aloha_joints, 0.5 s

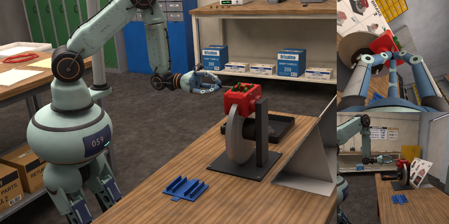R joints -49 44 130 48 -92 56, 460 273 284, 100 0 0, 0 -87 50, 6, tips 0 -11 146, 9 5 146, -11 6 146. Torso joints 300. Base. Camera 1156 -986 749, -56 75 -36, 82 56 -10
[-0.853, 0.774, 2.268, 0.845, -1.609, 0.974, 0.05, 0.000, -0.011, 0.146, 0.009, 0.005, 0.146, -0.011, 0.006, 0.146, 0.300, 0.000, 0.000, 0.000]

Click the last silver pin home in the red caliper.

[-0.825, 0.775, 2.243, 0.817, -1.591, 0.958, 0.03, 0.000, 0.005, 0.137, -0.012, -0.007, 0.130, 0.010, -0.006, 0.131, 0.300, 0.000, 0.000, 0.000]
